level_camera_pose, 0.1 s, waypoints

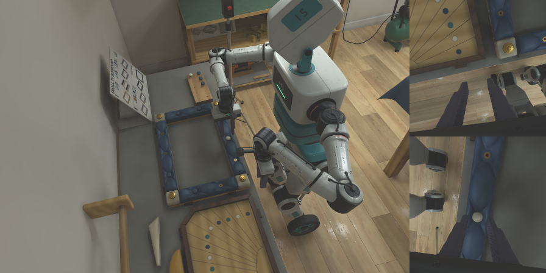R -4 1158 984, 0 100 -1, -98 -1 -21, 38. L 119 1066 648, 0 100 0, -13 0 99, 38. Base. Camera 1242, -8 76 64, 99 10 0
R499789496500600499402499479038 L530766412500600500487500599038 B500500500

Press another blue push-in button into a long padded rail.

R499787496500600500402500479038 L530766412500600500486500599038
